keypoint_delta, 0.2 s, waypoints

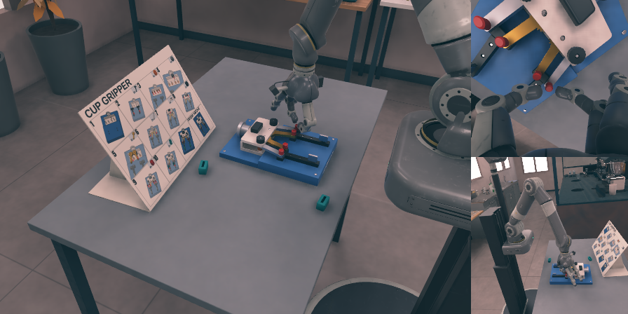R 194 683 1043, 0 100 0, -33 0 94, 22, tips 0 -24 158, 30 113 166, 0 21 160, -30 112 167. Base. Camera 750, 0 61 79, 100 0 0

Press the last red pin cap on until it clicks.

R502490495501500496498500504t500499500i500510492m500501500r500510492 B500500500
